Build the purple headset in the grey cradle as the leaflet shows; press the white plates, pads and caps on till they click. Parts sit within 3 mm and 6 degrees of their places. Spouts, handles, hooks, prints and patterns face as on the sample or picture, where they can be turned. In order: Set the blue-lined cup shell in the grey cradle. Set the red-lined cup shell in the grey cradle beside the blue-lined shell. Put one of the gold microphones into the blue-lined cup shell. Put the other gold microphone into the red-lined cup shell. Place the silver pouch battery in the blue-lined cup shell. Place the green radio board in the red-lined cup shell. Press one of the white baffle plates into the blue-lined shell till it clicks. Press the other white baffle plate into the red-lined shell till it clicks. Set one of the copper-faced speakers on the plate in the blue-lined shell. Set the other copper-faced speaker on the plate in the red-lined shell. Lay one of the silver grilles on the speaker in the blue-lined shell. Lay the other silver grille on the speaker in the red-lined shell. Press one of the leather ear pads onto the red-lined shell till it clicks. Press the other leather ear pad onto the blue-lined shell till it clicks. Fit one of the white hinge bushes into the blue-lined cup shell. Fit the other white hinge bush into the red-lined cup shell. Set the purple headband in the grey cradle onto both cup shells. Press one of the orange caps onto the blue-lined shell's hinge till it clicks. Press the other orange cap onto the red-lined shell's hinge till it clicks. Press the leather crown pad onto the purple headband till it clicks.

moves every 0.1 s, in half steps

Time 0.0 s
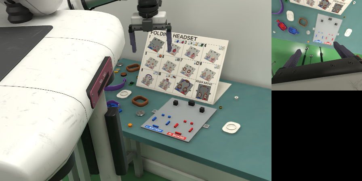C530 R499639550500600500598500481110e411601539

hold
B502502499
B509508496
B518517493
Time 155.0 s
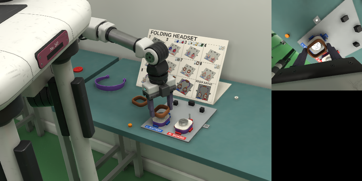C530 R504694539500600500588500548065e431622591

R574478447
R577498444500502500497
R562516454
R540522471
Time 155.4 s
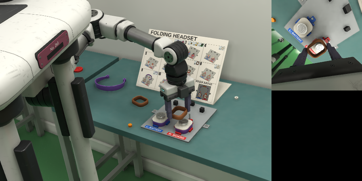C530 R517692529500600500588500547065e449622585

R518520486
R507512495
hold
hold
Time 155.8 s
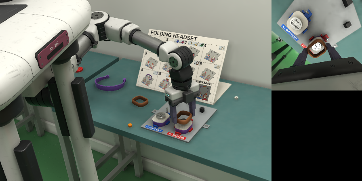C530 R521696526500600500588500547064e452624584

hold
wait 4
R500502500500498500500
R500504500500496500500
R500508500
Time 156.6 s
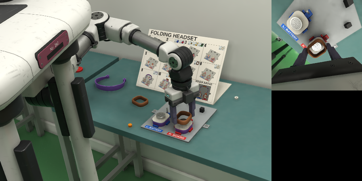C530 R520696526500600500587500548064e452624584

R500510500
R500512500
R500512500
R500512500
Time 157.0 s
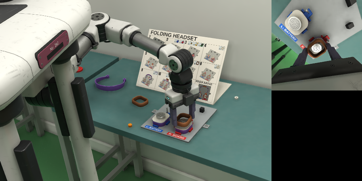C530 R520698526500600500587500549064e452625584

R499512498
R499512498
R500510500
R500506500
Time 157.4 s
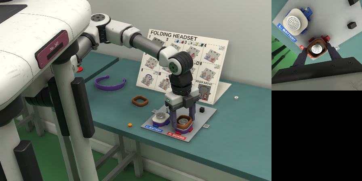C530 R520700526500600500587500549066e453626584

hold
R500506500500500500508
hold
R501506502500500500508
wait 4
R500506500500500500490
R500508500
R500512500
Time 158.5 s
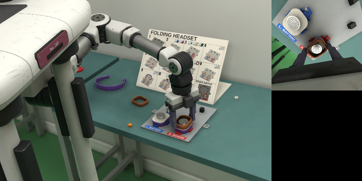C530 R520700526500600500587500549068e453626584

R500518500
R501520502
R499522503
hold
